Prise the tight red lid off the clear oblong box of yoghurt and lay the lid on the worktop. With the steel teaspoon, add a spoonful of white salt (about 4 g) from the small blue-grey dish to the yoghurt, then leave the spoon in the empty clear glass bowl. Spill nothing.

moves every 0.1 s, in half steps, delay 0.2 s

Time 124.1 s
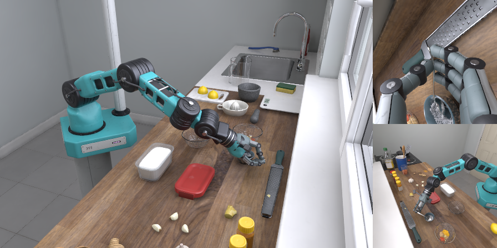C528 R562650474579561502449569449000t500492620i519502622m500503622r481503622

R499506498515500490500
R498508497518500488500
R497510495523500484500
R497510495526500482500
R495514493530500480500
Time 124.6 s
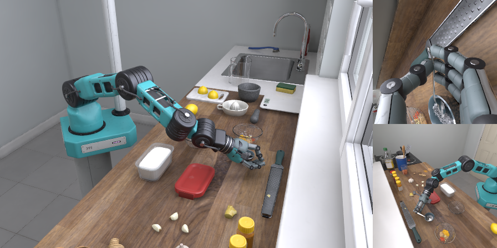C528 R562651474585552510455580460000t500492620i519502622m500503622r481503622

R494514495531500481500
R490508492528506491500
R488500493523510501500
R491494494519508506500
R494494492518504509500
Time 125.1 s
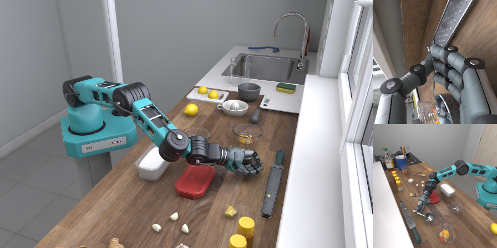C528 R560654473591538519465592484000t500492620i519502622m500503622r481503622

R494490492517500508500
R494486492514500507500
R497488495
hold
hold
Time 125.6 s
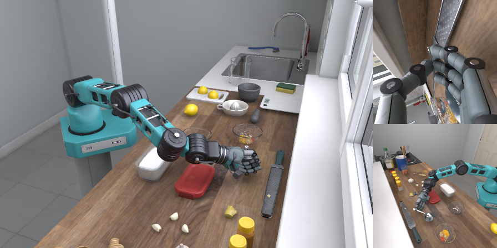C528 R558651471589541522458591498000t500492620i519502622m500503622r481503622

hold
hold
hold
R483494497500502500500
R463484496500504500500
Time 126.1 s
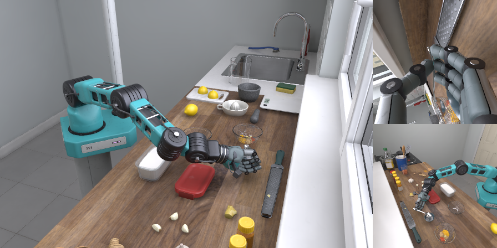C528 R558651471588541522458591498000t500492620i519502622m500503622r481503622

R441472492500506500500
R425470493501508502500
R414472491499508503500
R412476492499506503500
R411482490499506503500
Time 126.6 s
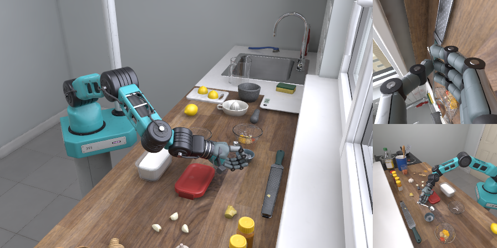C528 R545645469589541517458591501000t500492620i519502622m500503622r481503622

R411484490499506503500
R411486490501506502500
R411488490500506500500
R409492492498506501500i500493497m500479485r500492497
R409492492498508501500
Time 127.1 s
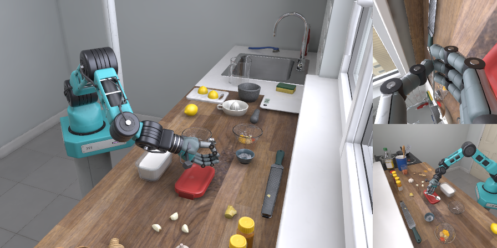C528 R521641466590543512457590503000t500492620i519502622m500503622r481503622

R411494490498506501500
R411496490498506501500
R409498492498506501500
R409498492497504499500
R409502492497502499500
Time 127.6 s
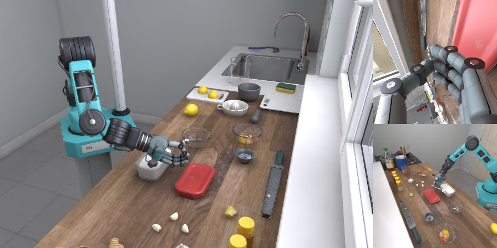C528 R497639464590543505457590504000t500492620i519502622m500503622r481503623

R412500492494502502500
R423494494482500505500
R443488498467496508500
R472480505458494517500
R500476510457494522500m500479486r500491496
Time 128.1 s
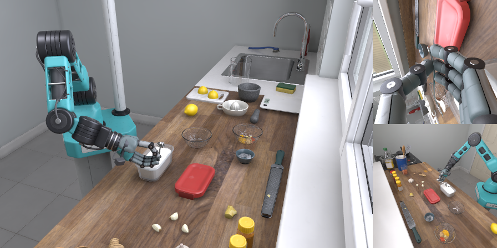C528 R475639461589545499455589495000t500492620i519502622m500503622r481503623

R517472515457496529500
R518474516462498536500
R520472518463500538500
R520476518465500538500
R524478520464500539500
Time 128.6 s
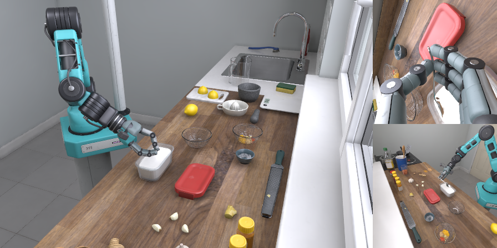C528 R476633464577562482437568462000t500492620i519502622m500503622r481503623

R525482522464500539500
R527484525464500539500
R527488525465502538500
R524490520471502532500
R516492513480500524500
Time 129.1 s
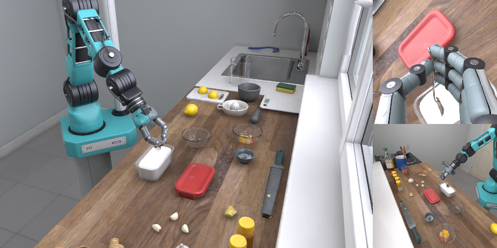C528 R481628470553574460421527446000t500492620i519502622m500503622r481503623

R507496507489500512500
hold
hold
hold
hold
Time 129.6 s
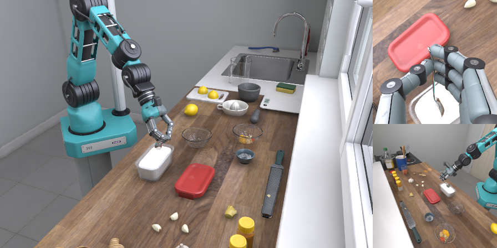C528 R484627472543575450418509444000t500492620i519502622m500503622r481503623

hold
hold
hold
hold
hold
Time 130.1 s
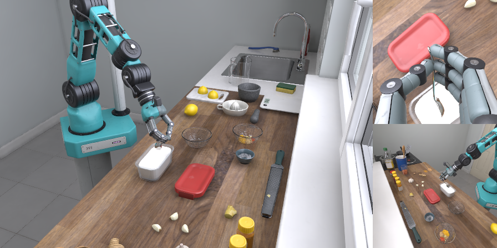C528 R484627472543575450418509444000t500492620i519502622m500503622r481503623

hold
Rm500479487r500491495
hold
hold
hold
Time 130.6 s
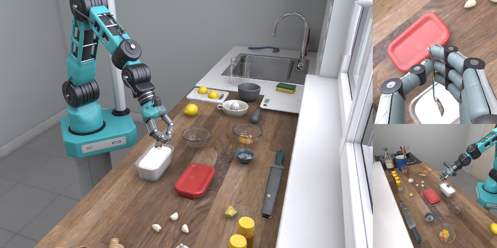C528 R484627472543575450418509444000t500492620i519502622m500503622r481503622

hold
hold
hold
hold
hold
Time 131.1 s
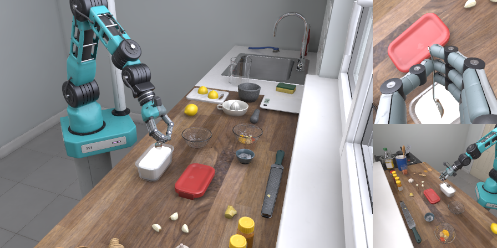C528 R484627472543575450418509444000t500492620i519502622m500503622r481503622

hold
hold
hold
R520484501502502499500
R543472500504502495500
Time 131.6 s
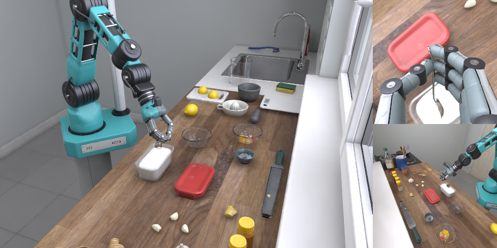C528 R484627472543575450418509444000t500492620i519502622m500503622r481503622

R576474501506504491500
R600484502508506490500
R619492504509506489500
R618498502511508488500
R618506502510508486500
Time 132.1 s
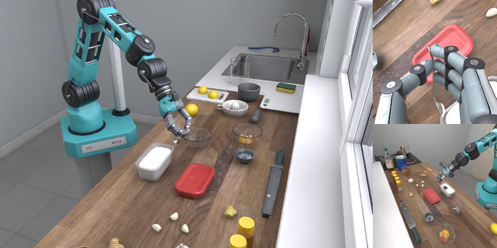C528 R501622472545575452417517447000t500492620i519502622m500503622r481503622

R618512502510506486500
R616520503510506486500
R614524504509506489500
R607528504509506489500
R597532504507504488500
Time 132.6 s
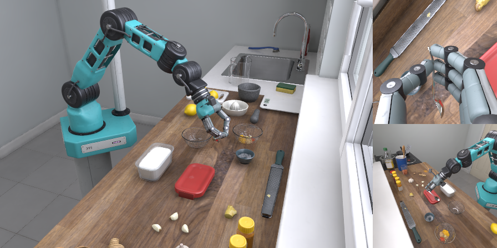C528 R533625474551574456416531455000t500492620i519502622m500503622r481503622

R573536501505504489500
R550540502
R529536500502502496500
R516528502
R506514501
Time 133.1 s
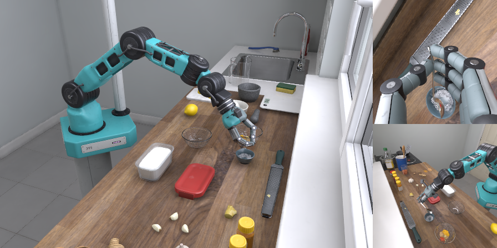C528 R553634475554573458417539460000t500492620i519502622m500503622r481503622

hold
hold
hold
R499520498502504503500
R501538497505508504500
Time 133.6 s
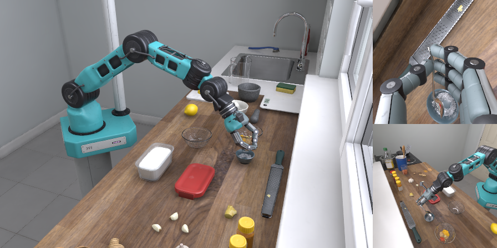C528 R554636475555572458417540461000t500492620i519502622m500503622r481503622

R501544497508506497500
R498534497509502489500
R495530496511500485500
R497524495513500484500
R497516495514500481500
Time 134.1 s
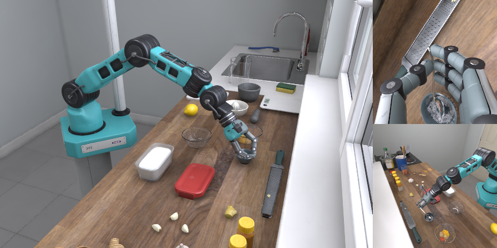C528 R554645474556573460417545466000t500492620i519502622m500503622r481503622

R497514495514500481500
R498510497512500482500i500492496m500480488
R501512497511500485500
R502508499510500486500
R502506499508498490500
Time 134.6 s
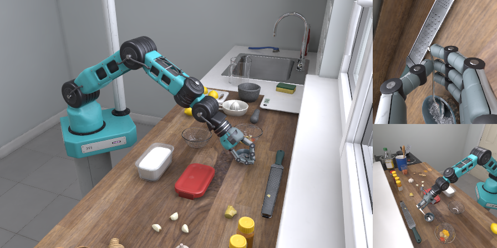C528 R554649473567567468425561473000t500492620i519502622m500503622r481503622

R500504500506498491500
R501504502506500491500
R501504502508500490500
R500504500508500490500
R499506498509500489500
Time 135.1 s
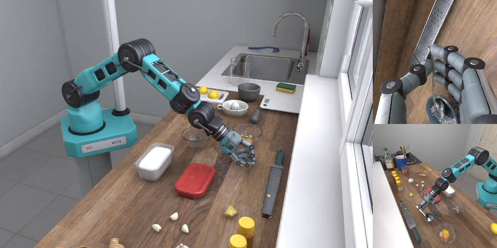C528 R554650473573563473432569477000t500492620i519502622m500503622r481503622

R499506498510500486500
R498510497514500481500
R495512496518500476500
R492512496521500471500
R494510495521500471500
